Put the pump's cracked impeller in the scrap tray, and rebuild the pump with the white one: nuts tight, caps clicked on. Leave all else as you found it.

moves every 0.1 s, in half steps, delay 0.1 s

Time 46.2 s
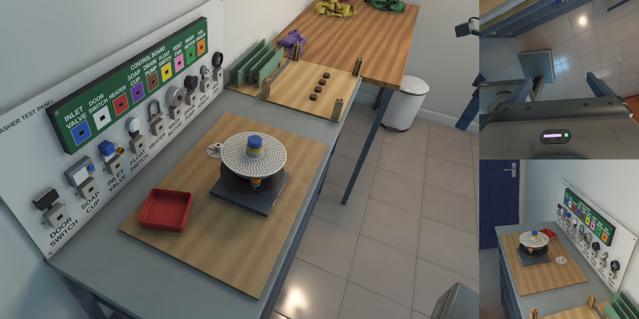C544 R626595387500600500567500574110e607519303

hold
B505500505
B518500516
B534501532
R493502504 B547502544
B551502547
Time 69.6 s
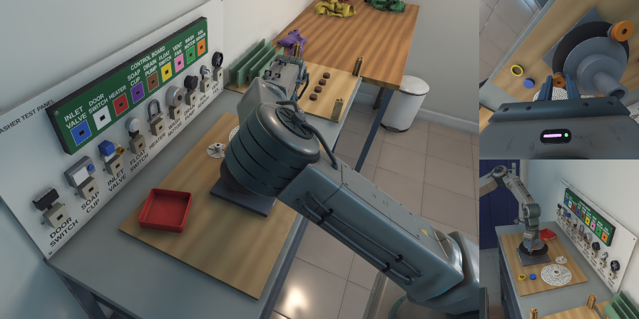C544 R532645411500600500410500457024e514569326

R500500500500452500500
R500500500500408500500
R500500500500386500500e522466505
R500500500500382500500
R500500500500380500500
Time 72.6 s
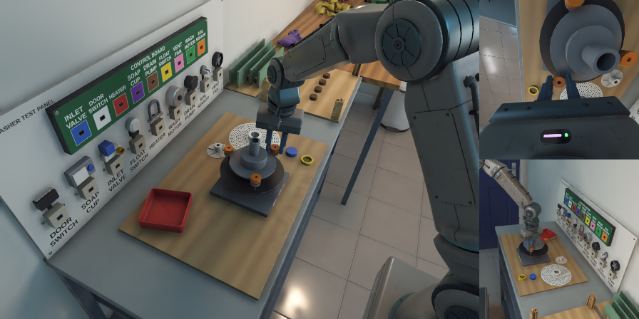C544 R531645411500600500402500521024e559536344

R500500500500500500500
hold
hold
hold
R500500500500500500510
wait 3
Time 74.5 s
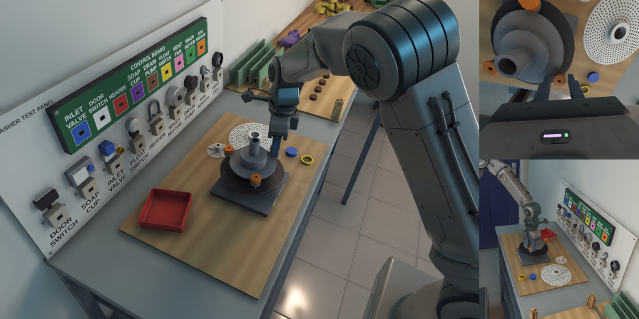C544 R532645411500600500529500596034e547539338

R500500500500622500500
R500500500500622500500
R500502500500624500500e459526484
R499500498498624501500
R499500498500622500500
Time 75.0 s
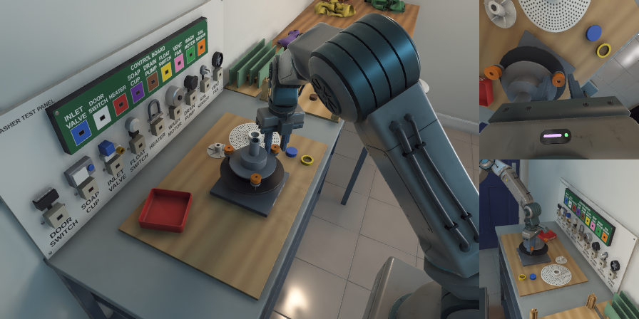C544 R532645411500600500599500515034e536545333

R500500500500622500500e460532486
R500502500500624500500
R500500500500624500500
R503500501500624500500e463536491
R500500500498620501500
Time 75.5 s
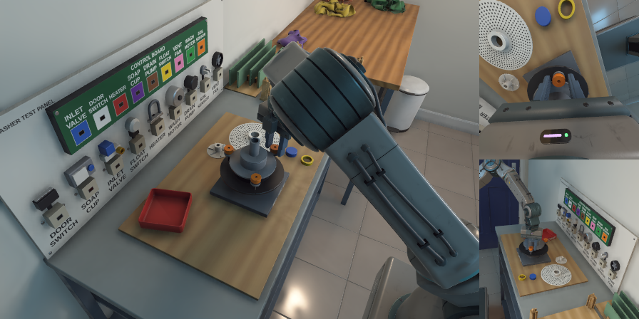C544 R532645411501600500556500417034e526553330

R498502501500582500500
R500500500500534500466
hold
hold
R502500499500500500500
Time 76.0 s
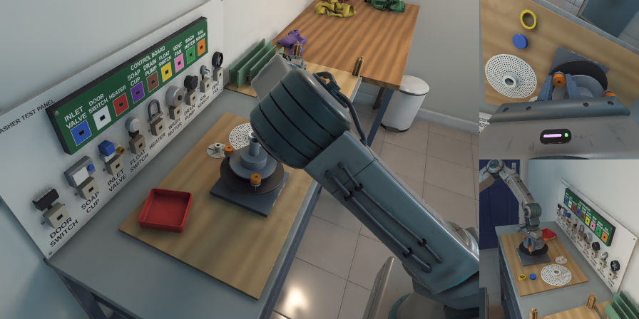C544 R532645411500600500500500400025e521558328

R502500499500496500500
R502500499500460500500e508492502
R502500499500412500500
R502498499500384500500
R502498499500376500500e535464510
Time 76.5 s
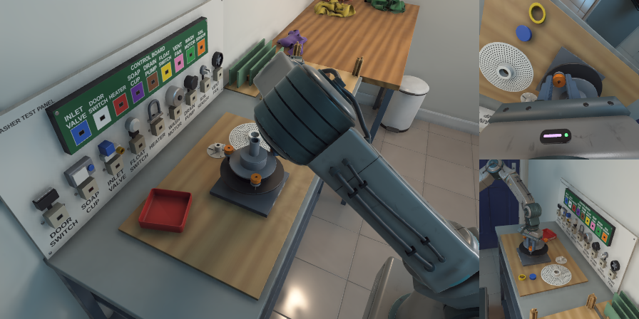C544 R532645411500600500529500404025e523556329

R502498499500374500500
R502498499500374500500
R502498499500374500500e539468513
R502498499500376500500
R502498499500376500500
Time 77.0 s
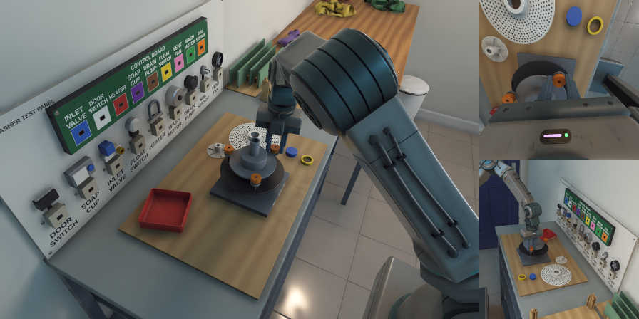C544 R532645411500600500599500485025e533547332

R502498499500374500500e540476514
R502498499500374500500
R502498499500376500500
R502498499500376500500
R502498499500374500500e536484515
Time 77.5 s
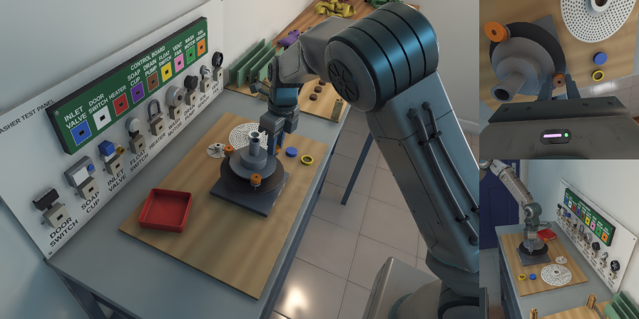C544 R531645411500600500557500583025e543541337

R502498499500374500500
R502498499500376500500
R502498499500376500500
R503498501500376500500e532490513
R503498501501376502500
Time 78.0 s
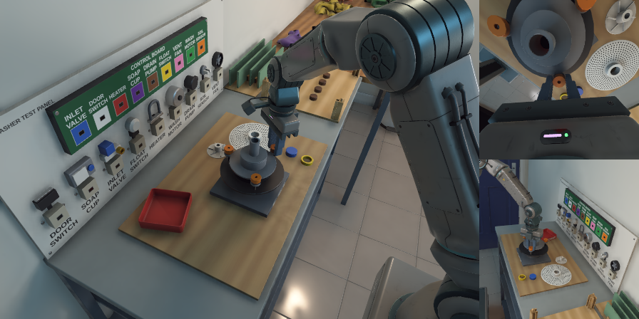C544 R531645411500600500450500586025e553537341

R503496501503378501500
R503496501503416501500
R503496501501464502500
hold
hold
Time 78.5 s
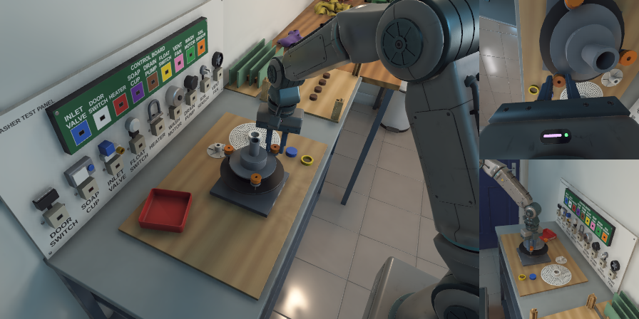C544 R531645411500600500402500521025e559536344

R502500499500500500500
hold
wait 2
R502500499500502500510
hold
hold
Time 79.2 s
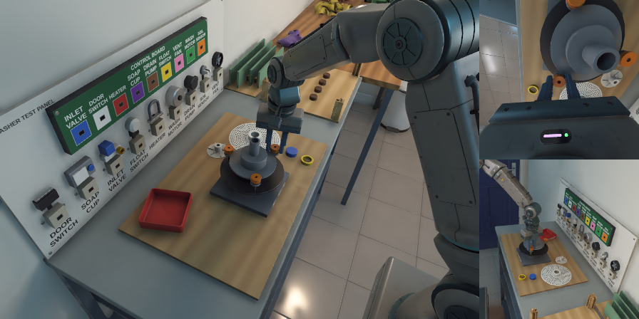C544 R532645411500600500402500521035e559536344

hold
hold
R498498501500532500500
R500498500501580502500
R500498500500612500500
R500498500500622500500
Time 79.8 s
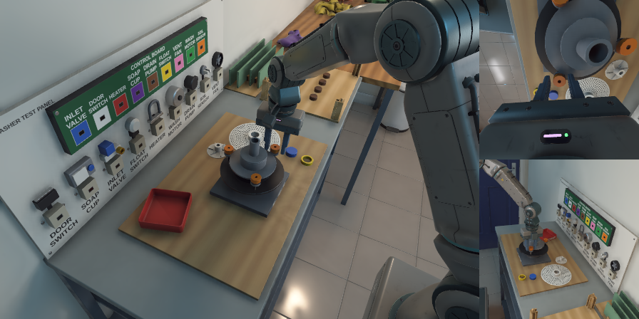C544 R532645411500600500411500546035e558536343

R500500500500624500500e462510482
R502502499500624500500
R500500500500624500500
R500500500498622501500
R500500500498622501500e461516485
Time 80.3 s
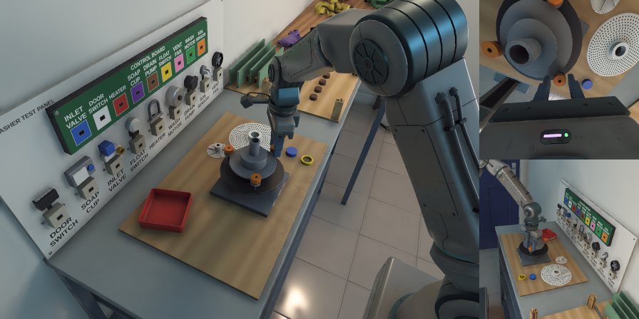C544 R532645411500600500503500600035e549538339

R500500500500624500500
R498500501500624500500
R500500500500622500500
R501500502500622500500e459524484
R500500500498624501500
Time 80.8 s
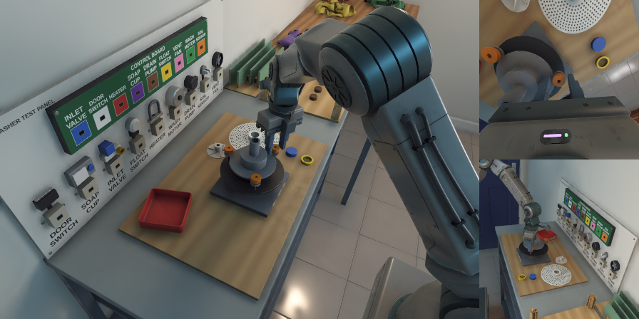C544 R532645411500600500591500541035e539543334

R499502498498624501500
R502502499500622500500e459532484
R502500499500622500500
R500500500500624500500
R501500502500624500500e462536489
